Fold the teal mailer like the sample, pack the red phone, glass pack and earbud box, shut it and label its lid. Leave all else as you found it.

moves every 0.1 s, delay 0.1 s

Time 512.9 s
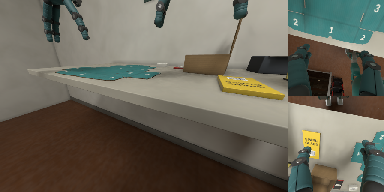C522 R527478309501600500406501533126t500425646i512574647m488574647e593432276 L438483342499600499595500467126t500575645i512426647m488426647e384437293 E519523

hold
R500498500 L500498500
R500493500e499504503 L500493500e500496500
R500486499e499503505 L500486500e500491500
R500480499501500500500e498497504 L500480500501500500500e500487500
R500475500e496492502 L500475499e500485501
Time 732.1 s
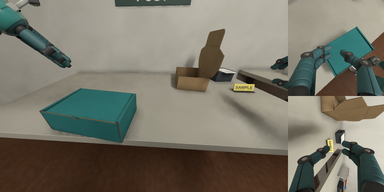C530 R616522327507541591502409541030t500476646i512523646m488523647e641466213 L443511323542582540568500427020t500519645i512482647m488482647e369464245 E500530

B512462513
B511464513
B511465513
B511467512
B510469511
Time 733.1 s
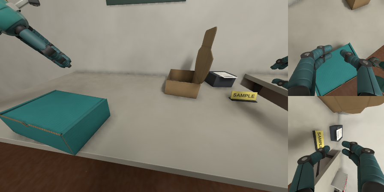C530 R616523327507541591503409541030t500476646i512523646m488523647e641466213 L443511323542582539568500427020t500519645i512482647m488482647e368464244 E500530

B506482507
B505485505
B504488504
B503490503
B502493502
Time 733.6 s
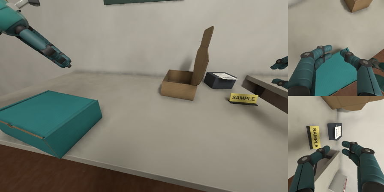C530 R616523327507541591503409541030t500476646i512523646m488523647e641466213 L443511323542582539568500427020t500519645i512482647m488482647e368464244 E500530

hold
hold
hold
hold
hold
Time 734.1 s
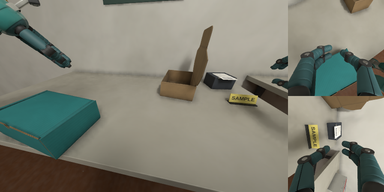C530 R616522327507541591502409541030t500476646i512523646m488523647e641466213 L443512323542582539568500427020t500519645i512482647m488482647e369464244 E500530

R502501508
R502502518
R503504532
R504505544
R504505549
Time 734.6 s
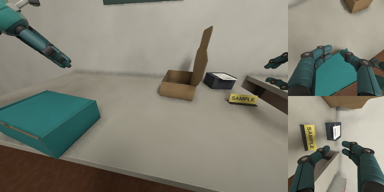C530 R617524335507541591502409541030t500476646i512523646m488523647e640472218 L443512323542582539568500427020t500519645i512482647m488482647e369464245 E500530

R504505546
R503504535
R502502523500500501500
R502501511
hold
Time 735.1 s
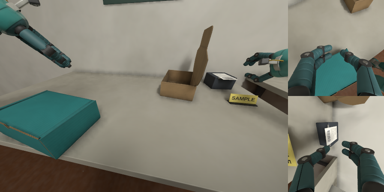C530 R619526356506541591503409541030t500476646i512523646m488523647e635481234 L443512323542582539568500427020t500519645i512482647m488482647e369464244 E500530

hold
hold
R500500500
R500502501t500501500m500499500
R499510507t500505499i500497500m500495499e496507507
R499520513t500502500i500498501m500498500e491515513
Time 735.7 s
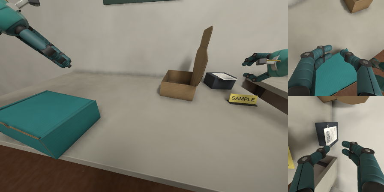C530 R619527358506541591503409541030t500476646i512523646m488523647e635482234 L443511323542582539568500427020t500519645i512482647m488482647e369464244 E500530

R498529517t500506498i500496499m500494498e486524516
R499532518t500499500i500499500m500501500e483527517
R499531515500501500500m500501500e484524515
R500523512i500501501
R501513512
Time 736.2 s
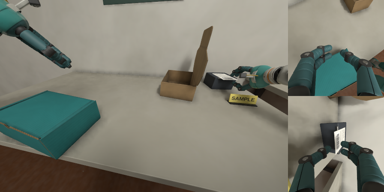C530 R618542366506541591503409541025t500478645i512520646m488520646e628493242 L443512323542582539568500427020t500519645i512482647m488482647e369464244 E500530

R502506512
R501504511
R500502508
R500500504
hold
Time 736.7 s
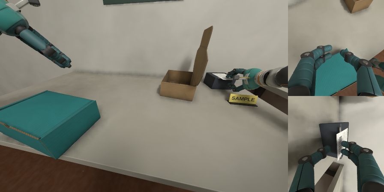C530 R619545372506541591503409541026t500478645i512521647m488521646e623496248 L443512323542582539568500427020t500519645i512482647m488482647e369464244 E500530

hold
R500500500
Rt500503500i500495499m500496500
Rt500504500i500494499m500495500
Rt500504500i500494500
Rt500504500i500495500m500495500
Rt500504500i500496500m500495500
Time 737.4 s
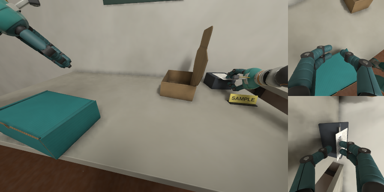C530 R619545372507541591503409541017t500481645i512516647m488516646e623496248 L443512323542582539568500427020t500519645i512482647m488482647e369464244 E500530

Rt500504500i500495500m500495500
Rt500504500i500499500m500495500
Rt500504500m500501500
Rt500504501i500501500m500501500
Rt500504501
Rt500505500
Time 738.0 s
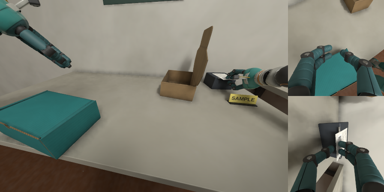C530 R619545372507541591503409541009t500488645i512514647m488514647e623496248 L443512323542582539568500427020t500519645i512482647m488482647e369464244 E500530

Rt500506500
Rt500503499i500496499m500496499
Rt500505497i500494498m500494498
Rt500507495i500491496m500491496
R500500501m500491497
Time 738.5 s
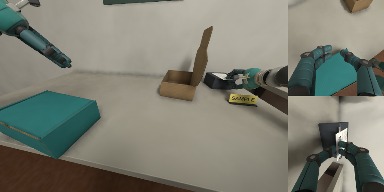C530 R619545372507541591503409541002t500494645i512513647m488513647e623496248 L443512323542582539568500427020t500519645i512482647m488482647e369464244 E500530

Rt500508496i500491497m500491497
R500499501
hold
R501499501i500493498
Rt500507497
